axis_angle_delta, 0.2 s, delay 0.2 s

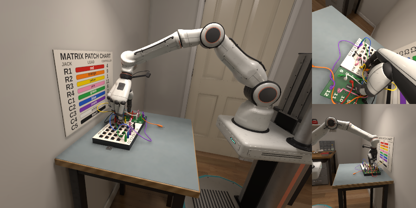R 721 -42 73, -2 -26 -96, 21 94 -26, 46, tips 22 20 177, 21 113 177, 9 62 105, -14 57 94, -30 55 85. Base. Camera 557 677 413, 0 -94 -34, -100 -3 9

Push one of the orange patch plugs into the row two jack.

position: -0.2 -1.0 -1.2; rotation: 0.37 0.29 -0.88 0.4; thumb: 0.0 -0.1 0.0; index: 0.0 0.0 0.0; middle: 0.0 0.0 0.0; ring: 0.0 0.0 0.0; little: 0.0 0.0 0.0
